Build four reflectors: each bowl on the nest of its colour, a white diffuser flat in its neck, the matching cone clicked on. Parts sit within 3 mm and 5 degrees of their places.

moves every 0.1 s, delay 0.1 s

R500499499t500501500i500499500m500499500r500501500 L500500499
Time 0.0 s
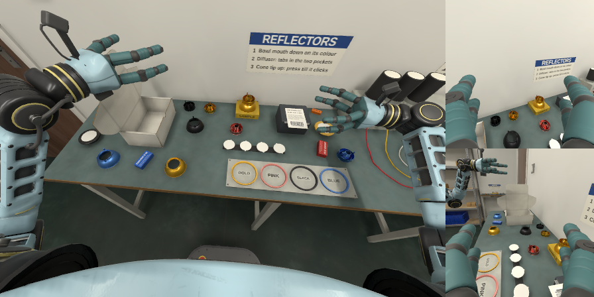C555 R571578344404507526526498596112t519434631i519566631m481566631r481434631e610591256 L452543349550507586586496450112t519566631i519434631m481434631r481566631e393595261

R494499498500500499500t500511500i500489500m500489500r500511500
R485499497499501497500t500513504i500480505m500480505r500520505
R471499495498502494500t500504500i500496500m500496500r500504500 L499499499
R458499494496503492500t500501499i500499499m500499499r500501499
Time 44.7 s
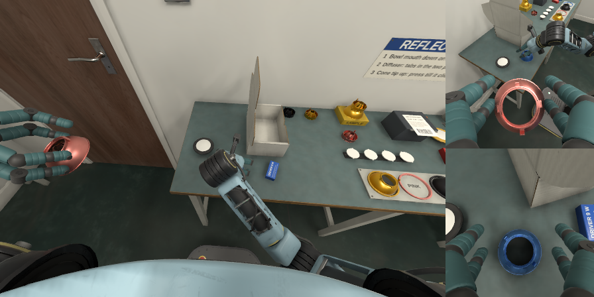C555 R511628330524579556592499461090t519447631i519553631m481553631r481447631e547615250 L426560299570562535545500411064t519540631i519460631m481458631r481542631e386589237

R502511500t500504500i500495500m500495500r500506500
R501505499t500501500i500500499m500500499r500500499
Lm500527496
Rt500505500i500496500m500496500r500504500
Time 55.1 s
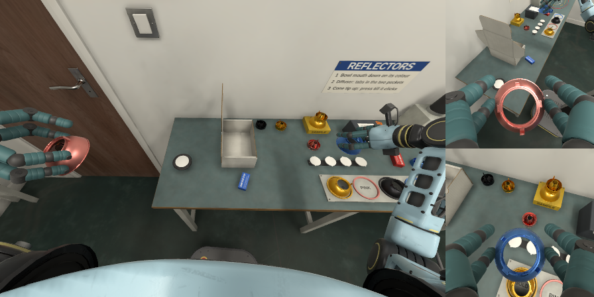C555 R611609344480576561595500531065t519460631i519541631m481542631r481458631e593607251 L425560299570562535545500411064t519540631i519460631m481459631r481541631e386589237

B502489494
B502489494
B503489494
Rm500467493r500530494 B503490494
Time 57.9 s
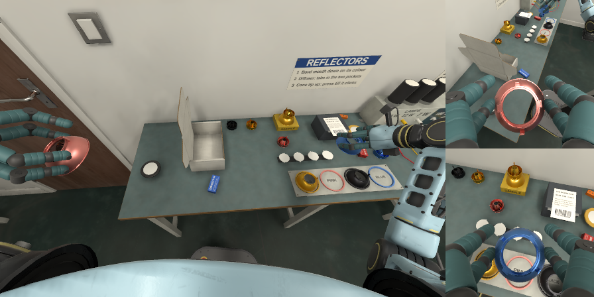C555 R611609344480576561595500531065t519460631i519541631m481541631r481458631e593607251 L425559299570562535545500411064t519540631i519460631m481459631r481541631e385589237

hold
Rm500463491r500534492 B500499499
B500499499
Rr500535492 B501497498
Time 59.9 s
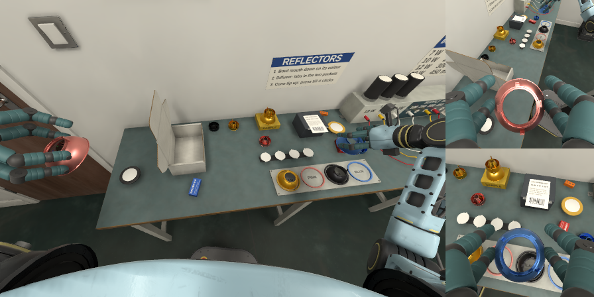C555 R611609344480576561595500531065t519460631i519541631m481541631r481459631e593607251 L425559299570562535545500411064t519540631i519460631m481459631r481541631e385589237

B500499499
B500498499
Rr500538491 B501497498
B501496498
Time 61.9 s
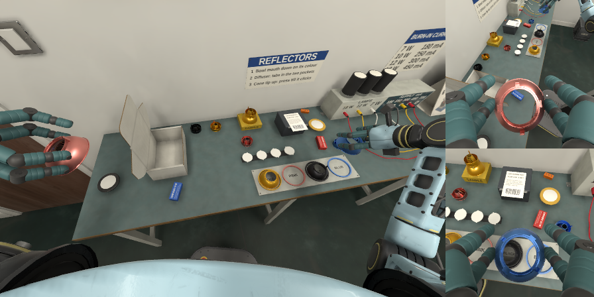C555 R611609344480576561595500531065t519460631i519541631m481541631r481459631e593607251 L425559299570562535545500411064t519540631i519460631m481459631r481541631e385589237

B500498499
Rr500540490 B501497498
B501495497
B502494496
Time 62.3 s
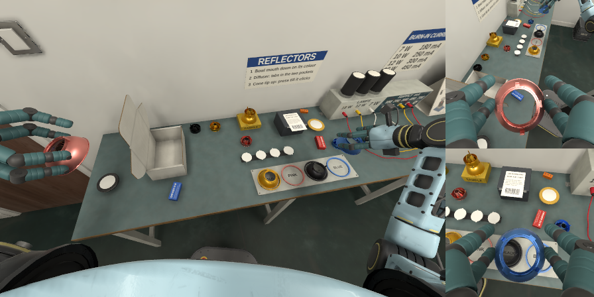C554 R611609344480577561595500531065t519460631i519541631m481541631r481459631e594607252 L426560299570562535545500411064t519540631i519460631m481459631r481541631e386589237

B502493496
B502491495
B502490495
B502490494
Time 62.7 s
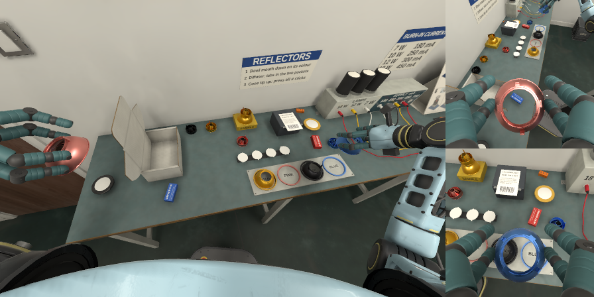C555 R611609344480577561595500531065t519460631i519541631m481541631r481459631e593607251 L426560299570562535545500411064t519540631i519460631m481459631r481541631e385589236

B503490494
B503489493
Rr500541490 B503489494
B502490494
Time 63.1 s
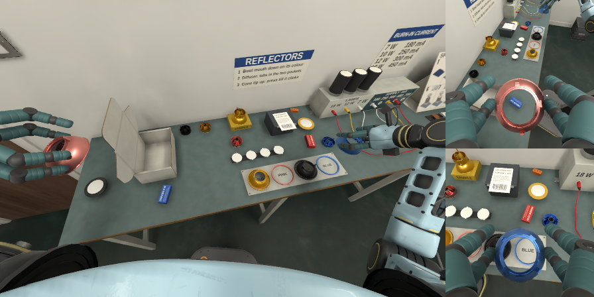C555 R611609344480577561595500531065t519460631i519541631m481541631r481459631e593607252 L426560299570562535545500411064t519540631i519460631m481459631r481541631e385589237

B502491495
B501492495
B501494496
B501495497
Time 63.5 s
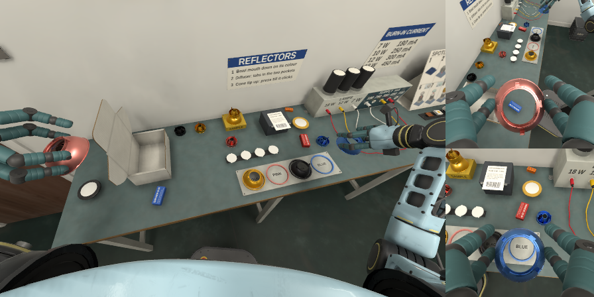C555 R611609344480576561595500531065t519460631i519541631m481541631r481459631e593607251 L425559299570562535545500411064t519540631i519460631m481459631r481541631e385589237

Rm500459489 B501497498
B501498499
hold
Rr500541489 B501498499
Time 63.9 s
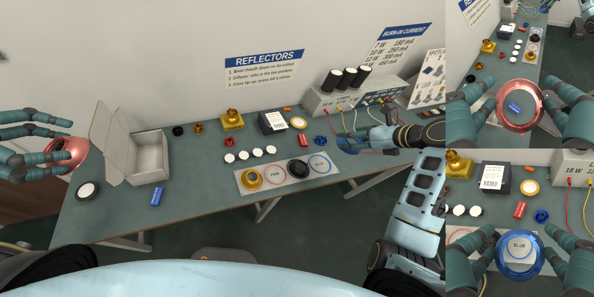C555 R611609344480576561595500531065t519460631i519541631m481541631r481459631e593607251 L425559299570562535545500411064t519540631i519460631m481459631r481541631e385589237

B501497498
B501495497
B501493496
B502492496
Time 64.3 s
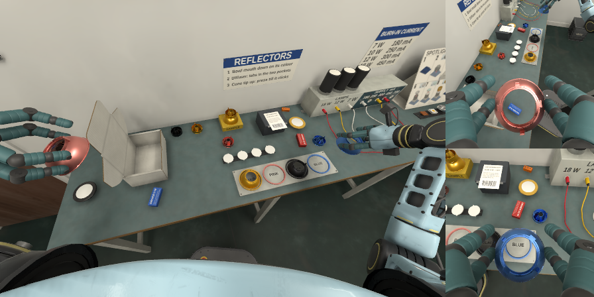C555 R611609344480577561595500531065t519460631i519541631m481541631r481459631e594607251 L426560299570562535545500411064t519540631i519460631m481459631r481541631e386589237

B502491495
B502490495
B502490494
B503490494
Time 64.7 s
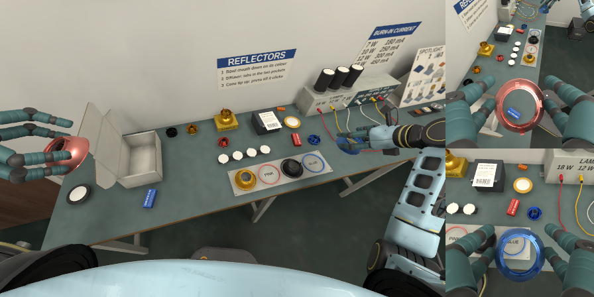C555 R611609344480576561595500531065t519460631i519541631m481541631r481459631e593607251 L425560299570562535545500411064t519540631i519460631m481459631r481541631e386589237

B503490493
B502489494
B502490494
B502491495
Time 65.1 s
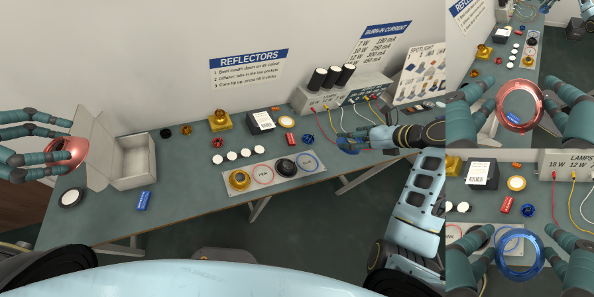C555 R611609344480577561595500531065t519460631i519541631m481541631r481459631e593607251 L425560299570562535545500411064t519540631i519460631m481459631r481541631e385589236

B502493495
B501494497
B501495497
B501496498
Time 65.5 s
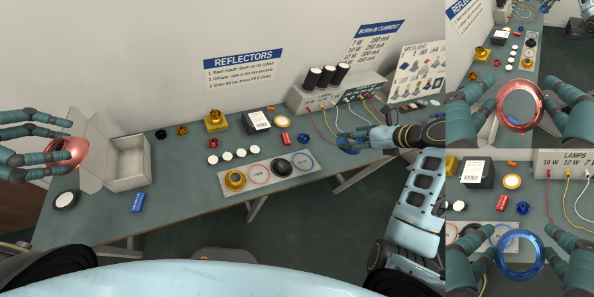C555 R611609344480576561595500531065t519460631i519541631m481541631r481459631e593607251 L425559299570562535545500411064t519540631i519460631m481459631r481541631e385589237

hold
hold
B500498499
B501496498
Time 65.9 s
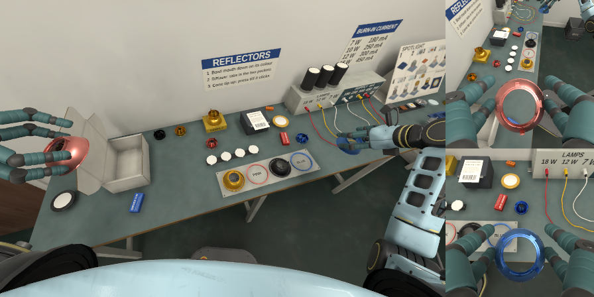C555 R611609344480576561595500531065t519460631i519541631m481541631r481459631e593607251 L425560299570562535545500411064t519540631i519460631m481459631r481541631e386589237

B501495497
B502494496
B502492495
B502490495
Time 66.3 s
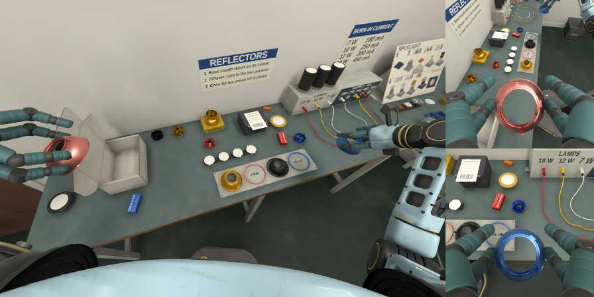C555 R611609344480577561595500531065t519460631i519541631m481541631r481459631e594607252 L426560299570562535545500411064t519540631i519460631m481459631r481541631e386589237

B502490494
B503490494
B503490494
B502489494
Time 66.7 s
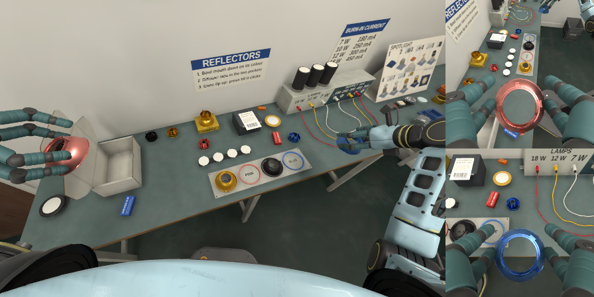C554 R611609344480576561595500531065t519460631i519541631m481541631r481459631e593607252 L425559299570562535545500411064t519540631i519460631m481459631r481541631e385589237

B502490494
B502490494
B502492495
B502492496
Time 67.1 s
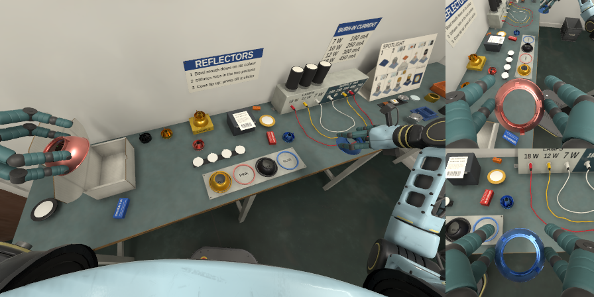C555 R611609344480576561595500531065t519460631i519541631m481541631r481459631e593607251 L425559299570562535545500411064t519540631i519460631m481459631r481541631e385589237

B502494497
B501495497
hold
hold
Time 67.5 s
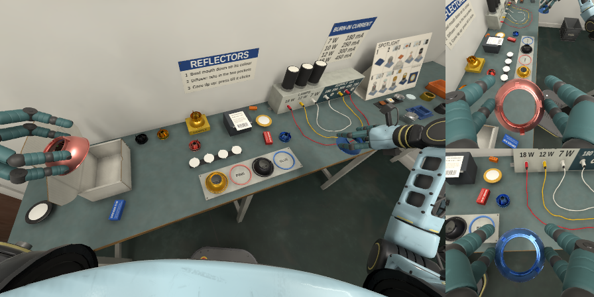C555 R611609343480576561595500531065t519460631i519541631m481541631r481459631e593607251 L425559299570562535545500411064t519540631i519460631m481459631r481541631e385589237

B501498499
B501496498
B502492496
B502490494
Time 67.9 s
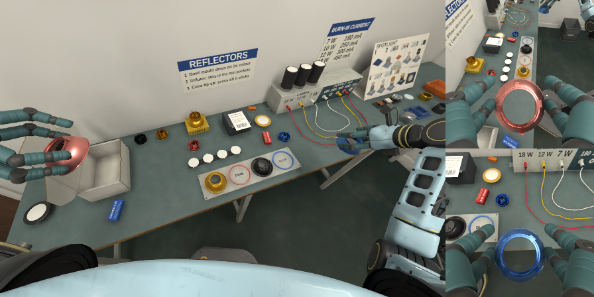C555 R611608344480577561595500531065t519460631i519541631m481541631r481459631e594607252 L426560299570562535545500411064t519540631i519460631m481459631r481541631e386589237

B503487492
B503486491
B504484491
B504483491
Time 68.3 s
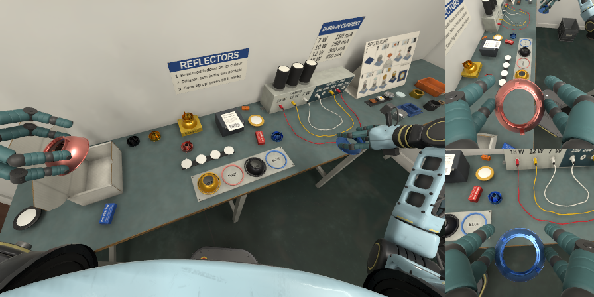C555 R611609344480576561595500531065t519460631i519541631m481541631r481459631e593607252 L425559299570562535545500411064t519540631i519460631m481459631r481541631e386589237

B504483491
B504484491
B504485491
B503487492
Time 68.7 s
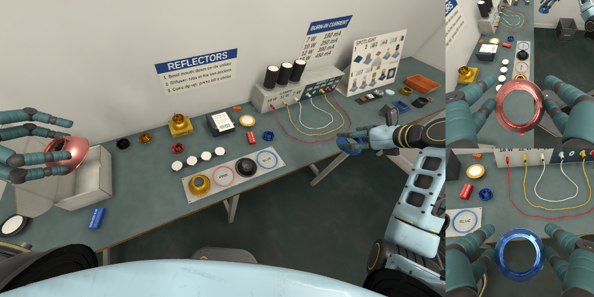C555 R611609344480576561595500531065t519460631i519541631m481541631r481459631e593607251 L425559299570562535545500411064t519540631i519460631m481459631r481541631e385589237

B502489493
B502492495
B501494497
hold
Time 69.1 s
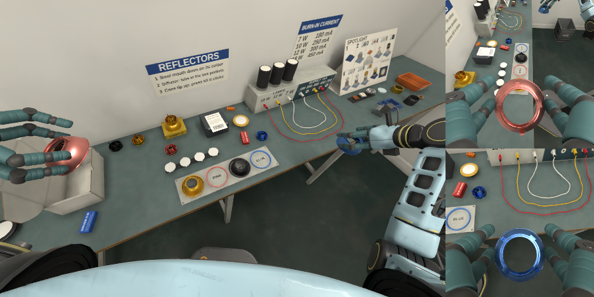C555 R611609344480576561595500531065t519460631i519541631m481541631r481459631e593607251 L425559299570562535545500411064t519540631i519460631m481459631r481541631e385589237

hold
hold
hold
hold
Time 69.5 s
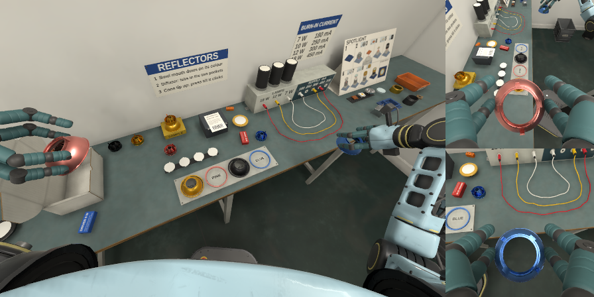C554 R611609344480576561595500531065t519460631i519541631m481541631r481459631e593607251 L425559299570562535545500411064t519540631i519460631m481459631r481541631e386589237

hold
R492500500500497500500
R481500500500493500500
R466504501500489500500
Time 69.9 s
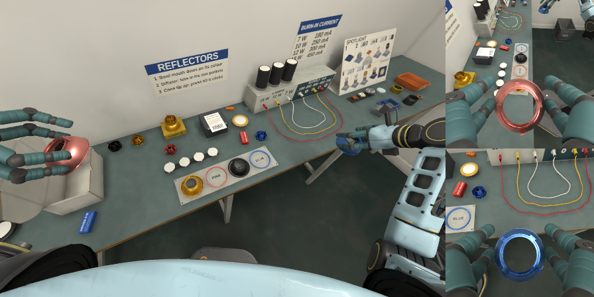C555 R608609344478577561594500534065t519460631i519541631m481541631r481459631e593607252 L425559299570562535545500411064t519540631i519460631m481459631r481541631e385589237

R455510502500486499500
R449517503499484499500
R449522503499482499500
R454524502499481500500
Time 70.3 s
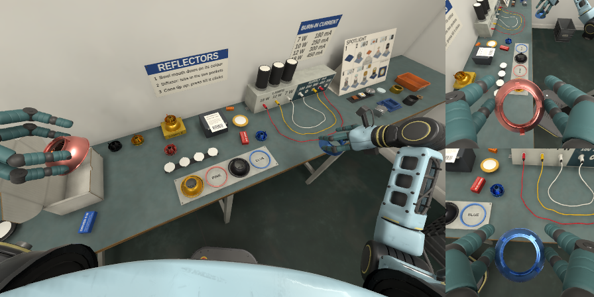C555 R592614345469578555587499550065t519460631i519541631m481541631r481459631e590609251 L425560299570562535545500411064t519540631i519460631m481459631r481541631e386589237

R459525501500479500500
R461526501500478500500
R460528502500477500500
R458531502499477500500
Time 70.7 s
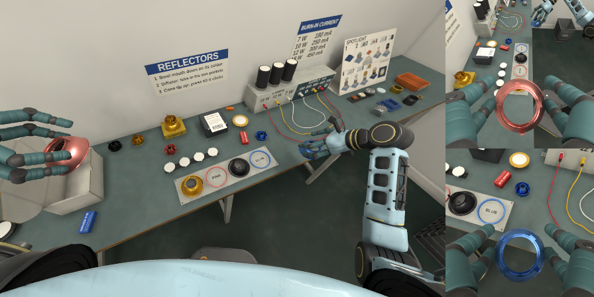C555 R579622345458578547574499568065t519460631i519541631m481541631r481459631e588610251 L425560299570562535545500411064t519540631i519460631m481459631r481541631e386589237

R456533502499478499500
R457533502499479499500
R461532502500481499500
R469525501500485500500
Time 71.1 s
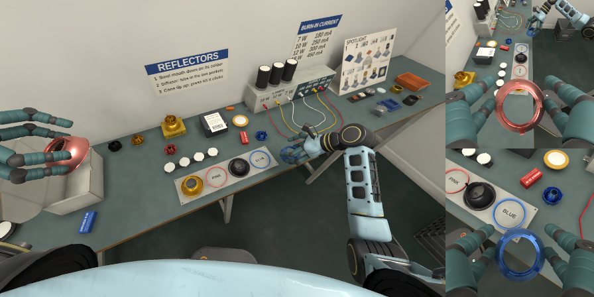C555 R562635346447579532551499586065t519460631i519541631m481541631r481459631e584610255 L426560299570562535545500411064t519540631i519460631m481459631r481541631e386589237

R478517500500490500500
R488509499500494500500
hold
hold
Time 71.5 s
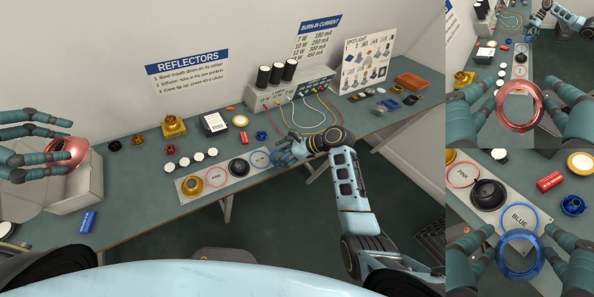C555 R556639346445579526542499591065t519460631i519541631m481541631r481459631e582610257 L426560299570562535545500411064t519540631i519460631m481459631r481541631e386589237

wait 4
R502499499
hold
hold
hold
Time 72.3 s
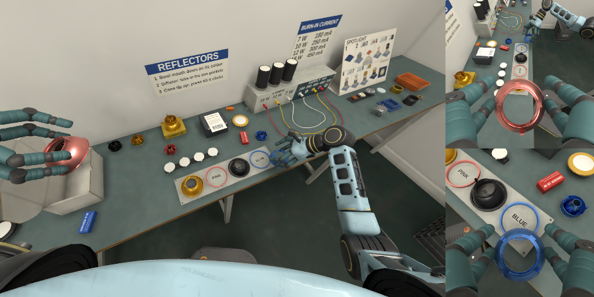C555 R557639347445579526542499591065t519460631i519541631m481541631r481459631e583610257 L425560299570562535545500411064t519540631i519460631m481459631r481541631e386589237

R494503502
R487507506
R476513511
R469517514
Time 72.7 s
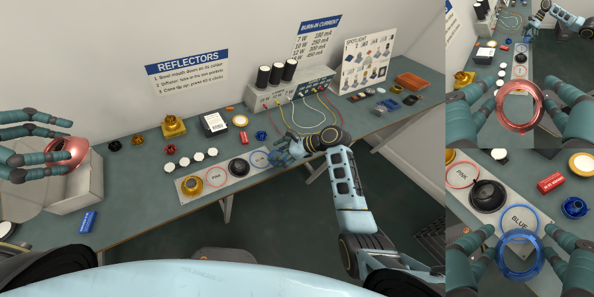C555 R553641349445579526542499591065t519460631i519541631m481541631r481459631e581610259 L425559299570562535545500411064t519540631i519460631m481459631r481541631e386589237

R467519514500501500500
R470517512
R478514508
R485510506500500500500
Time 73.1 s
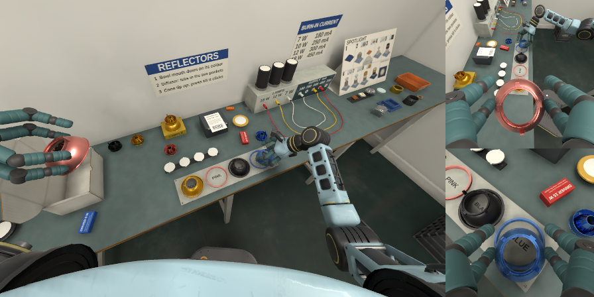C555 R543648353445579526543500590065t519460631i519541631m481541631r481459631e575611262 L426560299570562535545500411064t519540631i519460631m481459631r481541631e386589237

R492509503
R496509501
R499510500
R500509499t500494501i500506500m500464493r500536493
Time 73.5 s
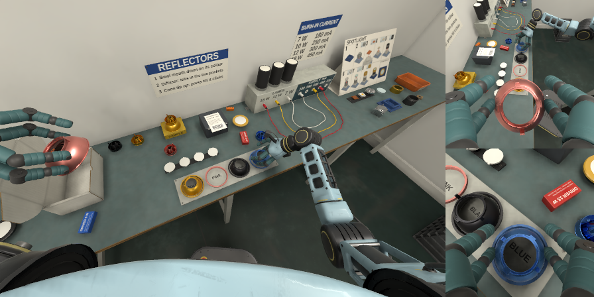C555 R540651354445579526543500591065t519460631i519541631m481541631r481459631e573611263 L426560299570562535545500411064t519540631i519460631m481459631r481541631e386589237

Rt500488501i500512500m500470497r500530497
Rt500490500m500472498r500529498
R500500499m500473498r500527498
Rm500475498r500525498
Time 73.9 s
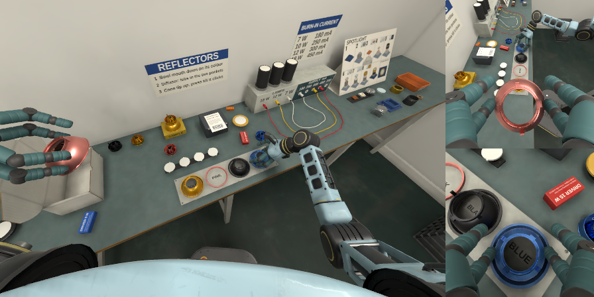C555 R540652354445579526543500590087t519449631i519552631m481542633r481459633e573611263 L426560299570562535545500411064t519540631i519460631m481459631r481541631e386589237

Rm500477498r500523498
Rm500479498r500521498
Rm500480499r500519499
Rm500482499r500517499
Rm500484499r500515499
Rm500486499r500513499
Rm500488499r500511499
Rm500490499r500509499
Rm500492499r500507500
R501500499m500494499r500506500
Rm500495500r500504500
Rm500497500r500502500
Rm500499500r500500499
Rm500501500r500499500
Rm500502500r500498500
Rm500504500r500497500
Rm500506499r500495499
Rm500507499r500494499
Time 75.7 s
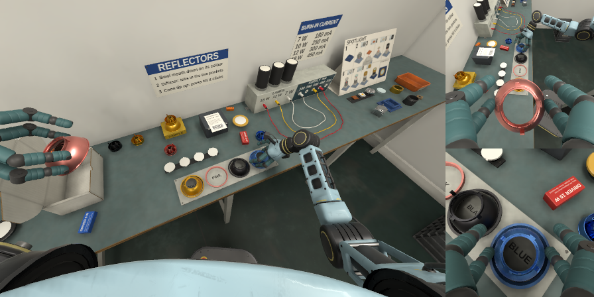C555 R540653354445579526543500590087t519448631i519552631m481545632r481455632e573611263 L426560299570562535545500411064t519540631i519460631m481459631r481541631e386589237

Rr500495499
R501498499 L502499500
R502491499r500498500 L507499505501500499500
R504482499500501500500m500501500 L513500513502501497500
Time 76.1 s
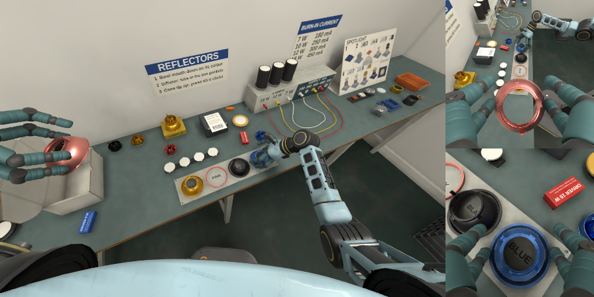C555 R540652354445579526543500590087t519448631i519552631m481551631r481449631e573611263 L426560299570562535545500411064t519540631i519460631m481459631r481541631e386588237

R510475499499504499500 L524501524503501495500
R516472499499509498500t500505500i500496500m500495500r500505500 L532504533503502494500
R522471499498514497500m500495500 L539511537504501493500
R525472499497517496500t500505500i500496500m500495500r500505500 L543520536505501492500
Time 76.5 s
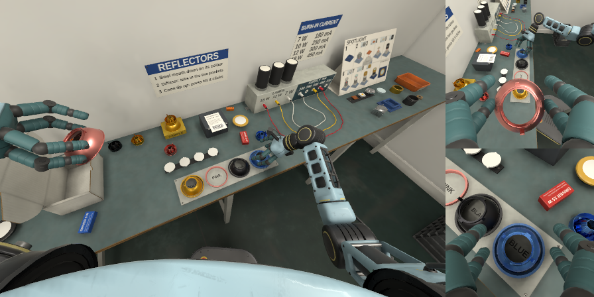C555 R544644354448580529548500588084t519451631i519551631m481550631r481450631e575611262 L434560308574557535543499410064t519540631i519460631m481459631r481541631e384586240

R526473499496518496500t500503500i500496500m500496500r500504500 L544530532505501492500
R525475499497517496500i500498500 L543536527504501494500
R521480499498514497500t500506500i500492500m500491500r500509500 L541542523502502499500
R515485499498510498500t500502500i500497500m500497500r500503500 L540545519499502505500
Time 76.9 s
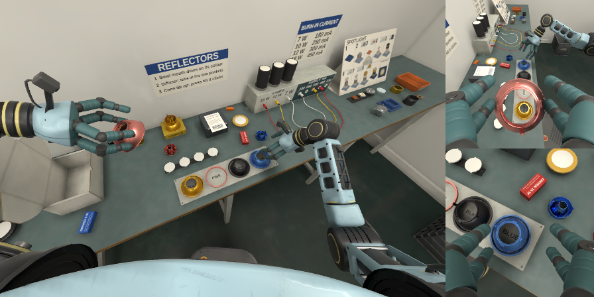C555 R552635354459584535565500576076t519455631i519547631m481545631r481454631e577610261 L448571319579550536542500409064t519540631i519460631m481459631r481541631e385588241

Rt500499500i500499500m500501500r500499500 L539548516497502509500
L537549513496502511500e483469526
R501499499 L536551511497502511500e486469531
L534553509497502511500e494481534
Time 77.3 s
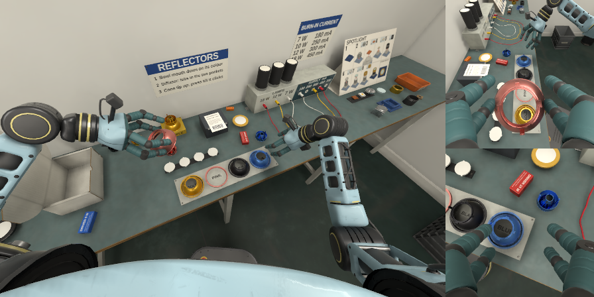C555 R555633354462585537570500571073t519455631i519544631m481544631r481456631e578610261 L460585325576557532539500408064t519540631i519460631m481459631r481541631e381582246

L532554507497502510500e507504533
L531554506497502510500e519525530
L532555505497502509500
L533555505497502509500
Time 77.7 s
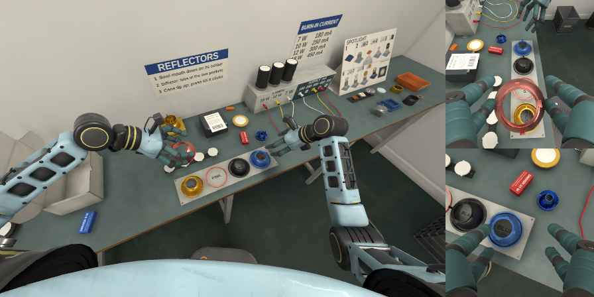C555 R555633354462585537570500571074t519455631i519545631m481545631r481455631e578610261 L471604328569567528536501407064t519540631i519460631m481459631r481541631e382580257

L533555504497502509500
L533555504497502509500
L533555504497502509500
L532554504497502509500
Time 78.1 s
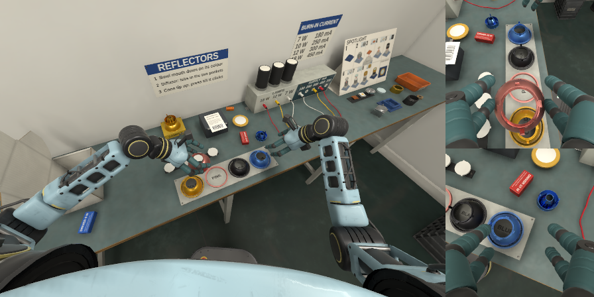C555 R555633354462585537570501571074t519455631i519545631m481545631r481455631e578610261 L483626330562575523534501406064t519540631i519460631m481459631r481541631e396596266

L531551504497502508500
L528547504498501508500
L522537503498501506500
L515526501
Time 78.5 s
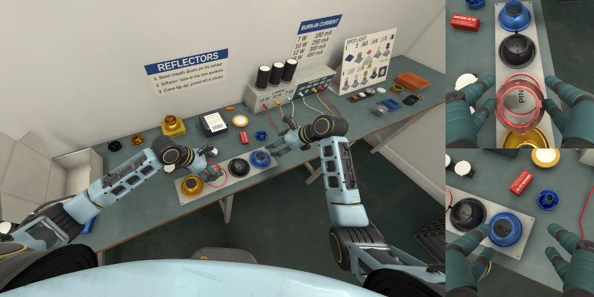C555 R555633354462585537570501571074t519455631i519545631m481545631r481455631e577610261 L493643332555582519532500405064t519540631i519460631m481459631r481541631e407603271

L508513500500500502500
L503505499500500501500
hold
L500500499
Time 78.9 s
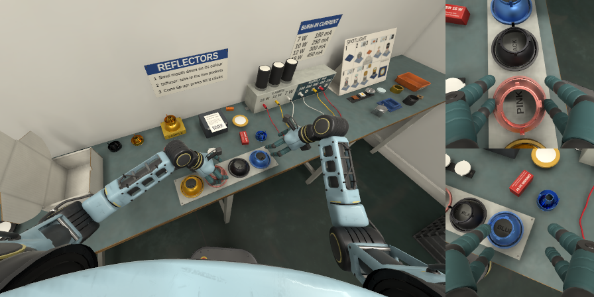C555 R555633354462585537570501571074t519455631i519545631m481545631r481455631e577610261 L496648332553583518531501405064t519540631i519460631m481459631r481541631e410604271

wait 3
R499499499 L499499499
hold
hold
L499500499
L499503499
L500507499
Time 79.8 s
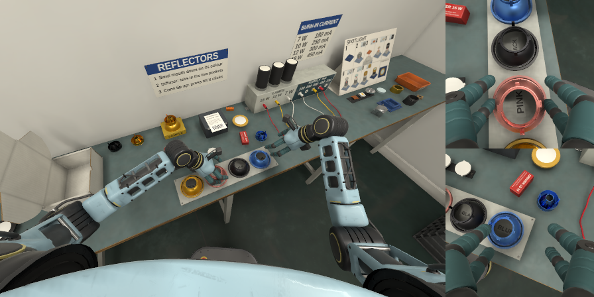C555 R555633354462585537570501571074t519455631i519545631m481545631r481455631e577610261 L496648332553583518531500405064t519540631i519460631m481459631r481541631e410604271

L500511499
L500512499
L500510499t500512500i500488500m500531496r500469496
Lm500530497r500470497
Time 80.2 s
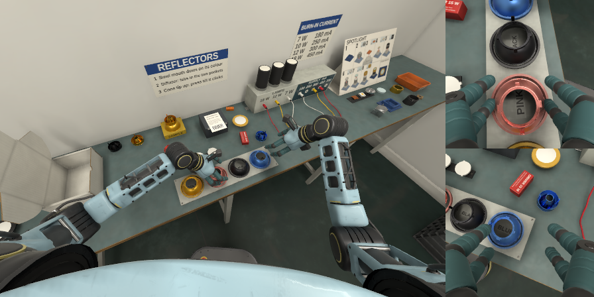C555 R555633354462585537570501571074t519455631i519545631m481545631r481455631e577610261 L496652332553583518531500405065t519541631i519460631m481459631r481541631e410604271

Lm500528498r500472498
Lm500526498r500474498
Lm500524498r500476498
Lm500522498r500478498
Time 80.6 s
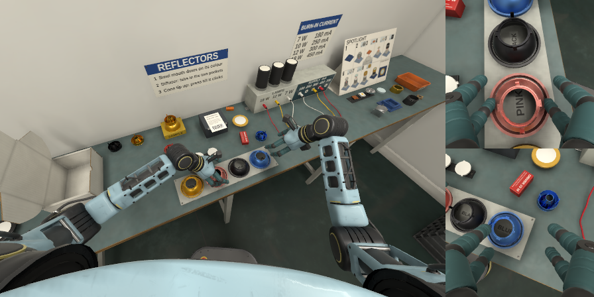C555 R555633354462585537570501571074t519455631i519545631m481545631r481455631e577610261 L496653332553583518531500405087t519552631i519449632m481458633r481542633e411605271

Lm500520499r500480499
Lm500518499r500481499
Lm500516499r500483499
Lm500515499r500485499
Lm500513499r500487499
Lm500511500r500489500
Lm500509500r500491500
Lm500507500r500493500
Lm500505500r500494500
Lm500503500r500496500
Lm500502499r500498499
Lm500500499r500500499
Lm500499499r500501499
Lm500497500r500502500
Lm500496500r500504500
Lm500494500r500506500
Lm500494499r500506499
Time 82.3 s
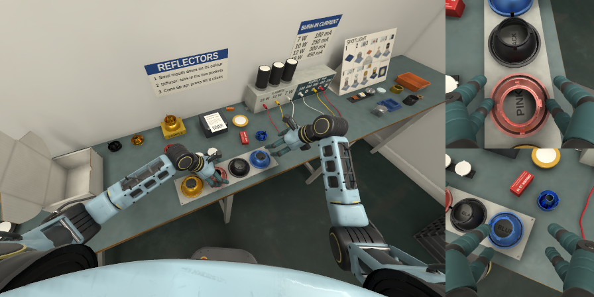C555 R555633354462585537570501571074t519455631i519545631m481545631r481455631e577610261 L496653332553583518531500405088t519552631i519448632m481454632r481546632e411605270

hold
hold
L499490500r500502500
L496482500m500499500r500501500
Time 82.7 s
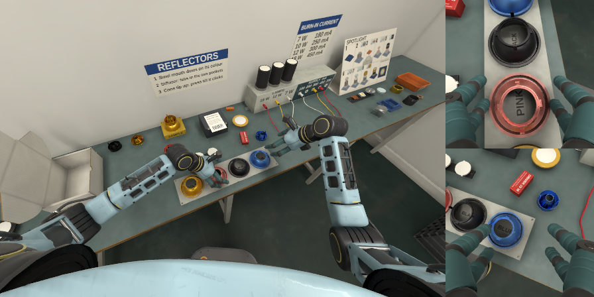C555 R555633354462585537570501571074t519455631i519545631m481545631r481455631e577610261 L496653332553583518531500405088t519552631i519448632m481449631r481551631e411605270

L490475501500495501500
L484475502499490501500t500494500i500505499m500507500r500493500
L478475504499484501500t500488500i500511499m500513500r500488500
L475477504498481501500t500488500i500511500r500488500
